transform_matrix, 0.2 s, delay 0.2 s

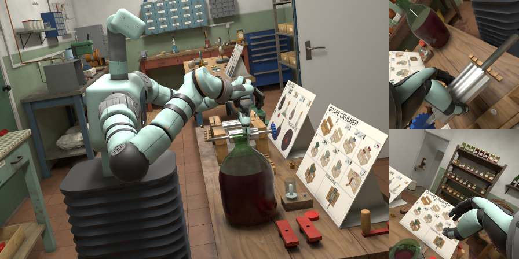R 447 -271 1123, 31 40 -86, 92 8 37, 26, tips 13 20 105, 20 59 105, 5 58 106. L 478 195 898, -1 32 -95, -1 95 32, 47, tips 13 -8 104, 20 -68 105, 5 -68 105. Base. Camera 274 -1403 1409, 0 96 -27, 99 -4 -15
right matrix: -0.218 0.925 0.311 0.447 0.912 0.080 0.403 -0.271 0.348 0.372 -0.861 1.123; gripper: 0.026; thumb: 0.013 0.020 0.105; index: 0.020 0.059 0.105; middle: 0.005 0.058 0.106
left matrix: -1.000 -0.013 -0.011 0.478 -0.016 0.947 0.321 0.195 0.006 0.321 -0.947 0.898; gripper: 0.047; thumb: 0.013 -0.008 0.104; index: 0.020 -0.068 0.105; middle: 0.005 -0.068 0.105
base: 0.000 0.000 0.000

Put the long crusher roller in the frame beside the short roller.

right matrix: -0.218 0.925 0.311 0.446 0.912 0.080 0.402 -0.271 0.347 0.372 -0.861 1.123; thumb: 0.013 0.020 0.104
left matrix: -1.000 -0.013 -0.008 0.480 -0.015 0.919 0.395 0.231 0.002 0.395 -0.919 0.973; gripper: 0.033; thumb: 0.016 -0.045 0.095; index: 0.018 -0.048 0.101; middle: 0.004 -0.049 0.100
